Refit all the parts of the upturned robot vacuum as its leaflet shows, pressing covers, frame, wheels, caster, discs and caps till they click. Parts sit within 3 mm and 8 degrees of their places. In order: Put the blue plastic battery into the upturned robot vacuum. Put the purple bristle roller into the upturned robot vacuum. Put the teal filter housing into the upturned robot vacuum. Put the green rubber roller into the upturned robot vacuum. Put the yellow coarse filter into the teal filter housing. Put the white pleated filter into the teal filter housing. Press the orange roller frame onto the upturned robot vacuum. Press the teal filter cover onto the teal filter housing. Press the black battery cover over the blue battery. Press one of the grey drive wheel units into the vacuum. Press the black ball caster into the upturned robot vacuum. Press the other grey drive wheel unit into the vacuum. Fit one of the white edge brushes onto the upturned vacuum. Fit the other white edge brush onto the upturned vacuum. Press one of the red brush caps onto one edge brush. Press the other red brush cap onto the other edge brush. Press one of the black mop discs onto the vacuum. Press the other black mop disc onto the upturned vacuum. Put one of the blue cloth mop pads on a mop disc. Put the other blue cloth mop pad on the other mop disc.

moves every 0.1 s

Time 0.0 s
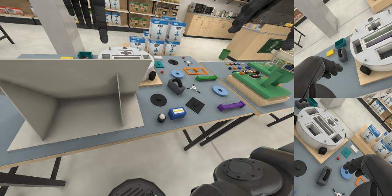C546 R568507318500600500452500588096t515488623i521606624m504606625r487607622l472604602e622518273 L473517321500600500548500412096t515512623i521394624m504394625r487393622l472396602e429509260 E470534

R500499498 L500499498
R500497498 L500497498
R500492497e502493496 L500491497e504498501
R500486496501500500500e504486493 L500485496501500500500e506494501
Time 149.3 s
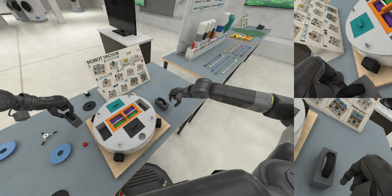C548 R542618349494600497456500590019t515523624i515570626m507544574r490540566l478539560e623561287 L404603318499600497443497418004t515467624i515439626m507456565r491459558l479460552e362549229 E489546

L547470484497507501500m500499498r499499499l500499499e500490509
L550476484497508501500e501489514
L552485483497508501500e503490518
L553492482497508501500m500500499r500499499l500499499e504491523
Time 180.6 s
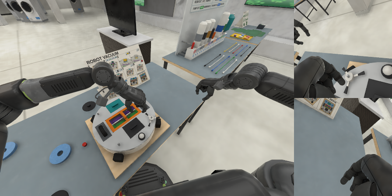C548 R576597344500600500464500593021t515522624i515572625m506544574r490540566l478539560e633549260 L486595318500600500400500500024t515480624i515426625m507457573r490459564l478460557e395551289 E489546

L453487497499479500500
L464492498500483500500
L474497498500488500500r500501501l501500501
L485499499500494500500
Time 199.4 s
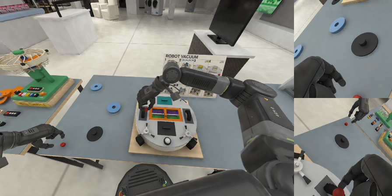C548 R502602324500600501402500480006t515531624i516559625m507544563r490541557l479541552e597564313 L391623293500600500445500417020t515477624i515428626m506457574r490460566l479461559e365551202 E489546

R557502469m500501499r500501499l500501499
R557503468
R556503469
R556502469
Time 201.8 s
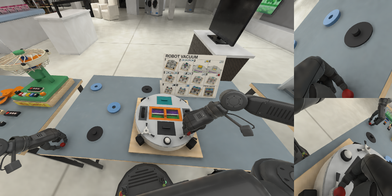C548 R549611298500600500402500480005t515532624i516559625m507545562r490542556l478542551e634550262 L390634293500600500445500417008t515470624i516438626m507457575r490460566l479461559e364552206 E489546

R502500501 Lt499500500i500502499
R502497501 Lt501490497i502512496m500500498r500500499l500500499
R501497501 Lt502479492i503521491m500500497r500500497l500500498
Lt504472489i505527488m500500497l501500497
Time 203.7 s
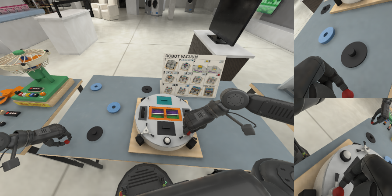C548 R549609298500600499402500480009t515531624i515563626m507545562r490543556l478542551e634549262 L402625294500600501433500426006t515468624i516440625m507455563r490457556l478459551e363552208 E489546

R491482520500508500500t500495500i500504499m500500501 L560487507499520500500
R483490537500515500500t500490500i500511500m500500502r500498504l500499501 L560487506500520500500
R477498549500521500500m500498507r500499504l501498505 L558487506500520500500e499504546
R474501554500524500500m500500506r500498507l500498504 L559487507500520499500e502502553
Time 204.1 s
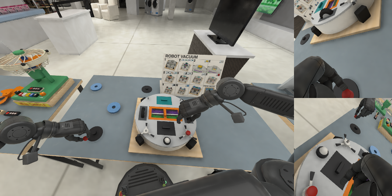C548 R544604311500600499400500499020t515523624i515571625m507544565r490541559l478540553e631554271 L428620296499600500414500449006t515468624i516440625m507455563r490457556l478459551e362554225 E489546

R473502556501525500500t500498501m500500506e482514541 L559487506500520499500
R473502557501525500500m500500505r500499505l500500502e479511541 L559487505500520499500
R473501557501525500500m499499504r500500502 L559486505500517500500
R473502557501525500500r500500502 L560487505500512500500
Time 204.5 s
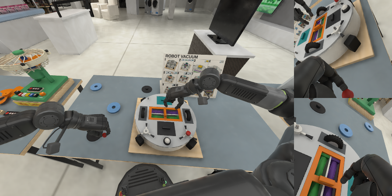C548 R532605334500600499406501535023t515521625i515573625m506544573r490540565l478539556e622560289 L453614298500600500403500475006t515468624i516440625m507455563r490457556l478459551e366555250 E489546

R473503557501525500500m500500501l500500502 L559487505500506499500
R473503556501525500500m500500501 L559486505500502499500
R473504555502525500500 L558486505e536493554
R473506555502525500500l500500502e460506533 L557487504e540491551
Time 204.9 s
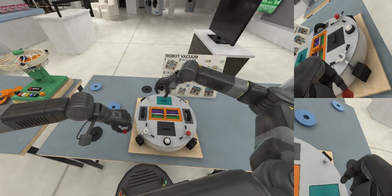C548 R521606358500600499424500565023t515521625i516573625m506544574r490540566l478539558e608564304 L478609300500600499402499480006t515468624i516440625m507455563r490457556l478459551e380553274 E489546

R473509555501525500500e456505532 L551489503
R474512554501525499500l501500501 L544490502
R474517552502524499500 L533495501
R475519550502523499500 L524498501
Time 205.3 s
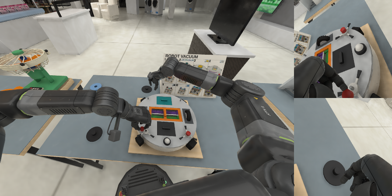C548 R510612381500600499452501588023t515521625i516573625m506543574r490540566l479539560e588567316 L497606301499600499402499480006t515468624i516440625m507455563r490457556l478459551e395551289 E489546

R478519545501521500500 L512499500
R481517539501518500500 L504499499
R485515529502513499500
R489513519502509499500
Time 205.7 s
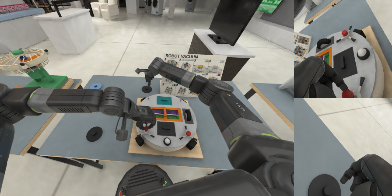C548 R502619398500600499476501597023t515521625i516573625m506543574r490540566l479539559e569570322 L500606301500600500402500480006t515468624i516440625m507455563r490457556l478459551e399551291 E489546

R496508510501505499500
R500503503
hold
R500499499501500500500
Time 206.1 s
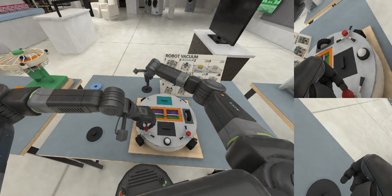C548 R501621401500600500480500598023t515521625i516573625m506543574r490540566l479539559e564571323 L500606301500600500402500480006t515468624i516440625m507455563r490457556l478459551e399551291 E489546

R500499499
hold
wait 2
L499499498
R499498499
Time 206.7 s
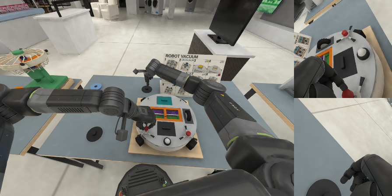C548 R501622401500600500480500598023t515521625i516573625m506543574r490540566l479539559e565571323 L500606301500600500402500480006t515468624i516440625m507455563r490457556l478459551e399552291 E489546

hold
hold
hold
R500510497e500502500 L500502497501500500500
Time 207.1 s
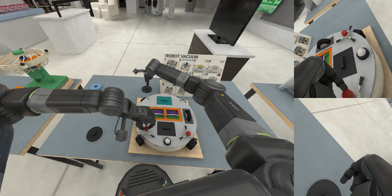C548 R501622401500600501480500598023t515521625i516573625m506543574r490540566l479539559e564571323 L500606301500600500402500480006t515468624i516440625m507455563r490457556l478459551e398551291 E489546

R500520496e500506498 L500505496
R501522497499500501500 L500506497
R500517499t500504500i500498500 L500505499
R500514499500500500500t500506500i500495500 L500505499
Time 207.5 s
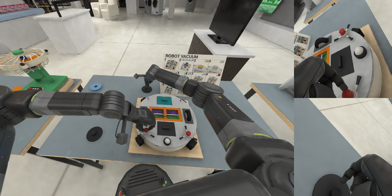C548 R501631400499600499480500598020t515523625i516572625m506543574r490540566l479539559e564574322 L500608300500600500402500480006t515468624i516440625m507455563r490457556l478459551e398553291 E489546

R500510499t500506500 L500505499
R500506498t500506500i500495500 L500506499
Rt499505500i499495500 L500508499
R500499499t499505500i499495500 L500507498
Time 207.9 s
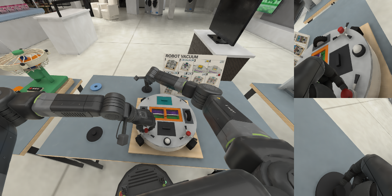C548 R501633400500600500480500598011t515529625i515566626m506543574r490540566l479539559e564576322 L500611301500600501402500480005t515468624i516441625m507455563r490457556l478459551e399555291 E489546

Rt500505500i500495500
Rt501506498i501494498 L500499499
Rt502517494i503484494m500500497r500500497l500500498 L499496499500500500500
Rt503526489i504475490 L500496499
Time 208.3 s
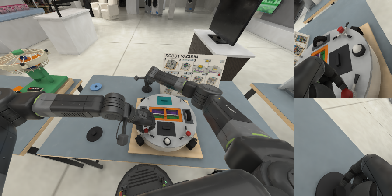C548 R501633400500600500480500598008t515531624i516564625m506544573r490540565l479540558e563576321 L500611300500600500402500480005t515468624i516441625m507455563r490457556l478459551e398555291 E489546

Rt503528488i504474489m500500497r500500497l500500497
Rm500500497r500500497
Rt503527489m500500497r500500497l501501498
Ri505474489m500500497r500500497l501501498
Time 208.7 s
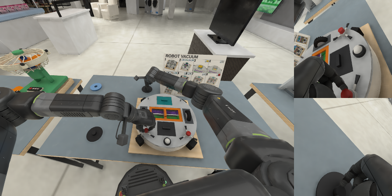C548 R501633400500600500480500598007t515532624i515564625m506544569r490540561l479540555e564576322 L500610300501600501402501480005t515468624i516441625m507455563r490457556l478459551e398555291 E489546

Rm500500497r500500497l500501498
L500497499
Rm500500497r500501497l500500498 L500494499
L500493498
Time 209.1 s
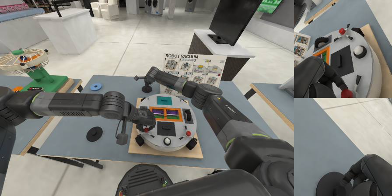C548 R501633400500600500480500598007t515532624i515564625m506544565r491541558l479541553e563576321 L500608300500600501402501480005t515468624i516441625m507455563r490457556l478459551e398554291 E489546

Rm500500497l500501498 L499492498
L499492499
Rm500501498r499501499l500501499 L500492500
L500494499
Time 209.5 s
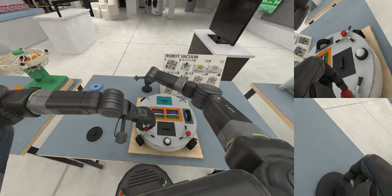C548 R501633400500600500480500598007t515532624i515564625m506544563r490541556l478542552e564576321 L500606300500600501402500480005t515468624i516441625m507455563r490457556l478459551e398552291 E489546

L500496499
Rr500502499
Lt504474489
hold
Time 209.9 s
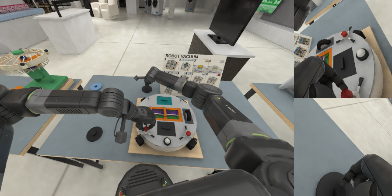C548 R501633400500600500480500598008t515532624i515564625m506545562r490543556l478542551e563576321 L500605300500600501402500480005t515468624i516441625m507455563r490457556l478459551e398552291 E489546

L500502499
L500507499501500499500
L500509499
L500508499e500502500
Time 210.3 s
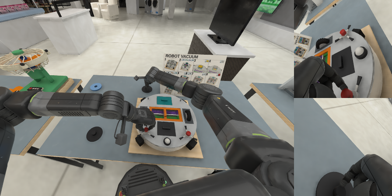C548 R501633400500600500480500598008t515532624i515564625m506545562r490543556l478542551e563576321 L500608300501600501402502480005t516468624i516441625m507455563r490457556l478459551e398554290 E489546

L500506499
L500505499
L500505499
L500507499
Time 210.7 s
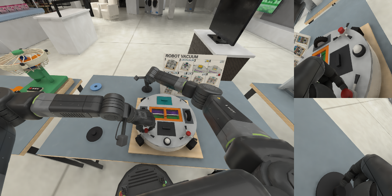C548 R501633400500600500480500598008t515532624i515564625m506545562r490543556l478542551e563576321 L500611300501600502402502480005t516468624i516441625m507455563r490457556l478459551e398554291 E489546

L500507499
hold
L500503499
L500500499
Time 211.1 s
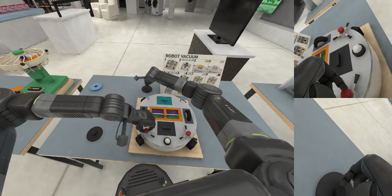C548 R501633400500600500480500598008t515532624i515564625m506545562r490543556l478542551e563576322 L500611301502600502402502480005t516468623i516441625m507455563r490457556l478459551e398555291 E489546

L500498498
hold
hold
hold
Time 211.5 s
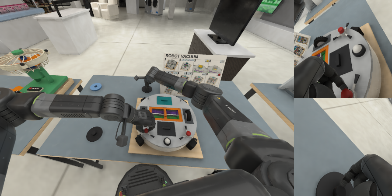C548 R501633400500600500480500598008t515532624i515564625m506545562r490543556l478542551e564575321 L500611300501600502402502480005t516468623i516441625m507455563r490457556l478459551e398555290 E489546

hold
R500489498 L500499499t502480493i503519492
R501479496 Lt501493498i501507498
R504470486 L500500499t500501500i500499500
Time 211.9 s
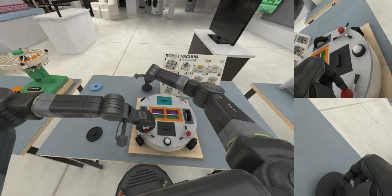C548 R502628399500600500480500598008t515532624i515564625m506545562r490543556l478542551e565574322 L500611300501600501402502480006t516469624i516441625m507455563r490457556l478459551e398555290 E489546

R508469474 L500498499
R513466465 L500488499i500499500
R517464459e538485493 L497478499t500501500i500499500
R522464456e541484490 L482477500500498500500t501504500i500496500m500500501
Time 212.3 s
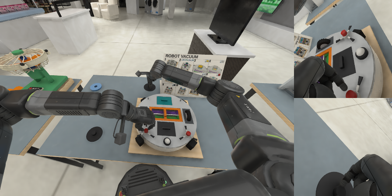C548 R507614384500600501480499598008t515532624i515564625m506545562r490543556l478542551e579570320 L499605300501600502402502480009t515471624i516439625m507455563r490457556l478459551e397552290 E489546

R526469456e540486487 L465485502500497500500t500510500i500489500m500499504r500500503l501502503
R531477456 L450499503500495500500t500508500m500500505r500501504l500502505
R536486456 L442509504500494501500m500503506r500502507
R542493459 L439516504499494501500m499502507r500501504
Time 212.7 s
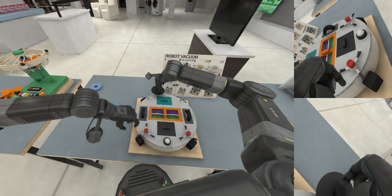C548 R521606366500600501480499598008t515532624i515564625m506545562r490543556l478542551e597566312 L478606303501600502404501472022t515479624i516428625m507457570r490459562l478461556e382552276 E489546

R547495463 L440516504499494500500t500500501r500500503l500500502
R551497468 L440516504499494500500r500500502e470504448
R552499473 L440516504499494501500l501500502
R548499480 L440516505500494501500i499500500m500499501r500500502
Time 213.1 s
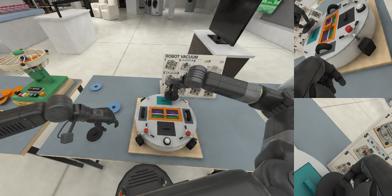C548 R542605354500600501480499598008t515532624i515564625m506545562r490543556l478542551e616562296 L452613305501600501407501464022t515479625i516428625m506457573r490459564l479461558e368554255 E489546

R542500485 L441517505500494501500r500501501l501500502
R532502490 L446515505500495501500m500500501r500501501
R523504494 L454513504499496501500r500501501l500500501
R512503498 L465512503499497501500
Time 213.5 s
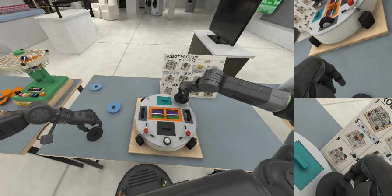C548 R554606351500600500480500598008t515532624i515564625m506545562r490543556l478542551e625559284 L431620307500600500410500457022t515479625i515427625m506457574r490460566l479461559e364556240 E489546

L475511502500497501500
R500500500 L487507501
hold
hold
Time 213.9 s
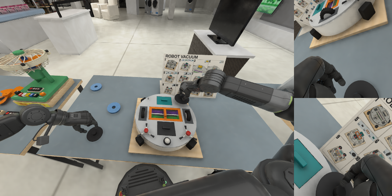C548 R554606351500600500480500598008t515532624i515564625m506545562r490543556l478542551e626559283 L426622308500600500411500455022t515479625i515427625m506457574r490460566l479461559e363556236 E489546

hold
L500499500
hold
hold
R500500500
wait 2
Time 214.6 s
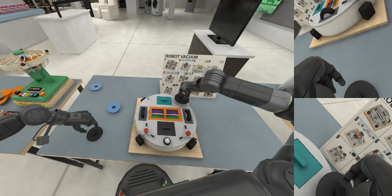C548 R554607351500600500480500598008t515532624i515564625m506545562r490543556l478542551e626559283 L426622308499600500410500455022t515479625i515427625m506457574r490460566l479461559e363556236 E489546

R500499500
Rt502525490i504475490 L500501500
R499502501499500501500t502523492i504478492 L500509500500500499500
R497506501499500502500t502521493i504479493 L499519499
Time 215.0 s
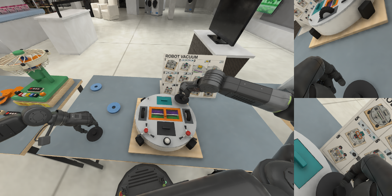C548 R554607351499600499480501598008t515532624i516564625m506545562r490543556l478542551e625559283 L426625308500600500411500455022t515479625i515427625m506457574r490460566l479461559e363557237 E489546

R498507501t502520493i503481493 L499522499
R499505500t502519494i501481494 L499518500t500496500i500503500e501502505
R500504500t503518494i502482494 L500514500t500494500i500505500
R500504500t502518494i503483494 L500510499500500500500i500505500
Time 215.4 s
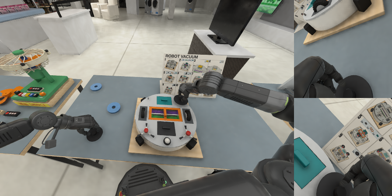C548 R554610351498600499480501598008t515532624i515564625m506545562r490543556l478542551e625560283 L426632308500600500410500455016t516475625i515430626m506457574r490460566l479461559e364558238 E489546

R500504500t502517494 L500506499t500495500i500505500
R500505499t501514496i502486496 Lt499495500i500505500
R500506499t501509498i501491498l500500499 L500501500t499495500i500506500
R501506500t501507498i501493498 L500500500t499495500i500506500
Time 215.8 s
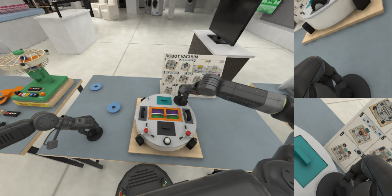C548 R553612351498600499480500598009t515531624i515564625m506545562r490543555l478542551e625560283 L426633308500600500411500455010t515471625i515435626m506457574r490460566l479461559e364559239 E489546

R501505500m500500501 Lt500496499i500505499
Rt500509498i501491498 Lt502489496i502511496m500500497r500500498l500500498
R500500500t500511497i501489497l500500501 Lt502483494i503517494r500500497
R500497500t501513497i502488497 Lm500500497l501500497
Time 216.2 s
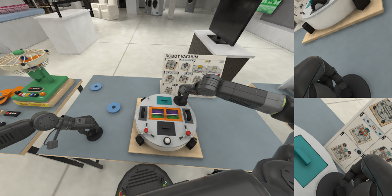C548 R553612351498600499480501598009t515531624i515565625m506545563r490543555l478542551e625560283 L426633308500600500411500455008t515469624i516436625m506457572r490460564l479461558e364559239 E489546

Rt501514496i503486496 Lt501482494i502517494m500500497r500500497
R501498500t501515495i503485495l501500500 Lt501488497i501512497m500500497r500500497l501499498
Ri502485495 Lt501492498i501507498m500500497r500500497l501500498
Rt501515495m500500499 Lm500500497r500500497l500500498
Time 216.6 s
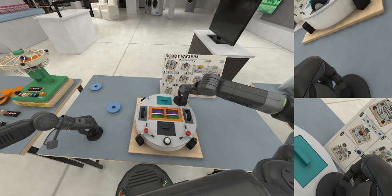C548 R554612351498600499480501598008t516531624i516564625m506545563r490544556l478542551e625560283 L426633308500600500411500455008t515470624i515436625m506456568r490460560l479460555e364559239 E489546

Rt501512497i501488497 L500498500i501508498m500500497l500500498
R500500500t500504499i500496499m500501500 L500490500m500500497r500499498l500499498
Rt500499500i500501500m500500501 L503480501
Rt500499500i501501500 L514476508m500499498r499499498l500499499
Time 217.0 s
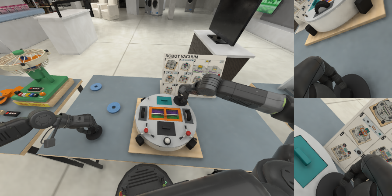C548 R554612351498600499480501598011t516529624i516566625m506545563r490544556l478542551e625560283 L427628308500600500411500455008t515470624i515435626m506456565r491459558l479460553e364558238 E489546

R501498500t500501500i501500500 L527477516
R502489500t500501500 L538477524
R506479499500498500500t500497500i500503500 L544477528t500492498r500498499l500499499e514494546
R520475495500495500500t500489500i499510500m500499504r500499502l500499501 L546478529e518493549
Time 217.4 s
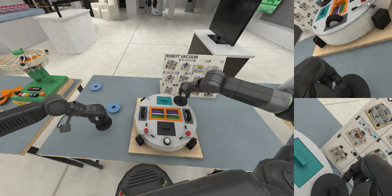C548 R555607351498600499478501598013t516528625i517568625m506545564r490543556l478542551e626559282 L443619318500600500410500455009t515470624i515435626m506455564r490458557l478458552e367557252 E489546

R534476492500493499500t500484500i499516500m500499507r500498506l501498505 L546478528e522493548
R541478490501492499500t500481500i499518500m500499507r500498504l500498504 L547477528e525491547
R540481490501492499500t499482500i499518500m500500506r500498506l501498504 L547476528
R534488492500493500500t500482500i500517500m500500504r500499505l501498503 L546478528
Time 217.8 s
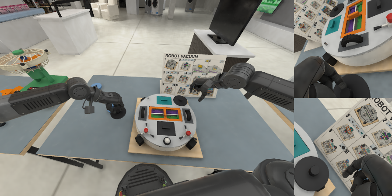C548 R572598347500600500467500595046t515506625i515591626m506543572r490541562l479539556e632552267 L463610330500600499410500456009t515470624i515435626m506455564r490457556l478458551e378553272 E489546

R524493495500495500500t500482499i500517498r500499505 L546478529
R512497497500497500500t500485498i500512498r500500502l500500502 L545478529
Rm500500501r500500501 L545480529t501491498i502511497e540489535
L546487529t500492498i501509498m500500499e544491533
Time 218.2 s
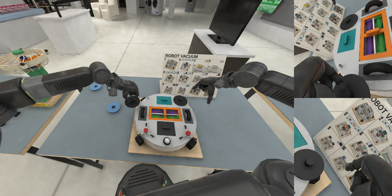C548 R577597346499600500464500593071t515489623i515606624m506543574r490540565l479538559e633549261 L483601342500600499410500456009t515470624i515436625m506455564r490457556l478458551e394549288 E489546

R499499499l500501501 L545497528t501491498e545498529
L541504525t501489497i502511497e544504525
L535508521t501487496i502513496e538506519
L525510515t501486496i502514495
